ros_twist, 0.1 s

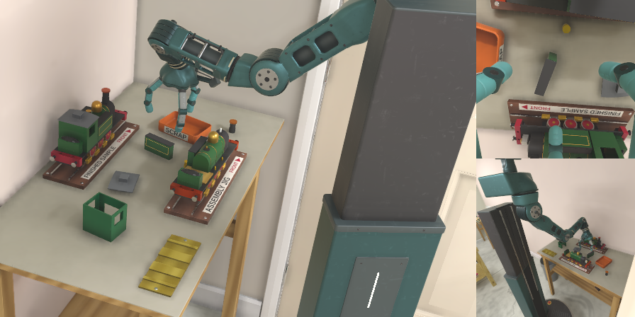R 350 408 142, 4 7 -100, -65 76 2, 105, tips 0 -61 152, 53 30 152, -53 30 153. Base. Camera -1240 558 1013, 83 -18 -52, -13 -98 12

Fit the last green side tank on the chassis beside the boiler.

twist: {linear: {x: 0.000, y: 0.000, z: 0.000}, angular: {x: 0.00, y: 0.00, z: 0.00}}
gripper: {position: 0.106}
thumb: {thumb_x: 0.000, thumb_y: 0.000, thumb_z: 0.000}
index: {index_x: 0.000, index_y: 0.000, index_z: 0.000}
middle: {middle_x: 0.000, middle_y: 0.000, middle_z: 0.000}
cmd_vel: {linear: {x: 0.251, y: 0.000}, angular: {z: 0.00}}
